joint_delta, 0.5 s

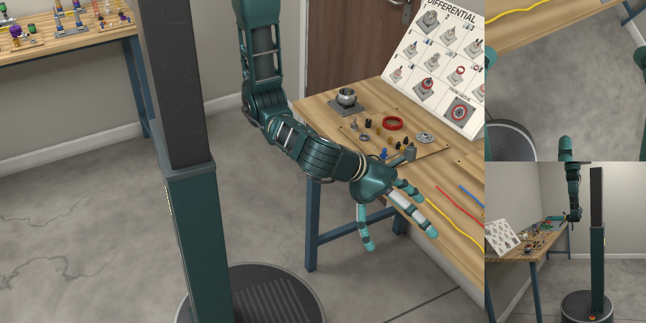R joints 87 -1 107 58 -98 50, 254 -360 119, 46 -50 -73, -76 -64 -3, 148, tips 0 -84 153, 73 42 153, -73 42 153. Torso joints 825. Base. Camera -214 -906 830, 20 75 -63, 95 -30 -6

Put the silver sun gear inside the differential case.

R502501498501499498500 B501500526
